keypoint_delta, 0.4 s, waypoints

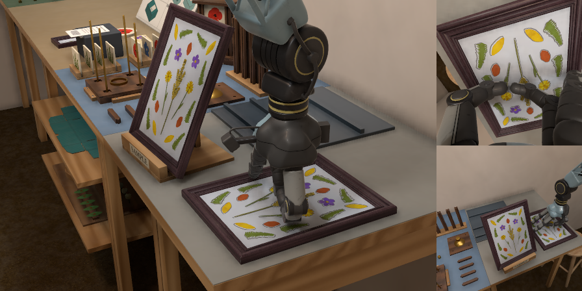R 88 546 878, -1 100 5, -14 -6 99, 4, tips 0 -16 158, 30 116 164, 0 12 160, -30 118 162. Camera 560, -2 44 90, 100 4 0

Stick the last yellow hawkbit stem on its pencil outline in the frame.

R500504514504502491500499517t500495500i500508493m500507500r500506495
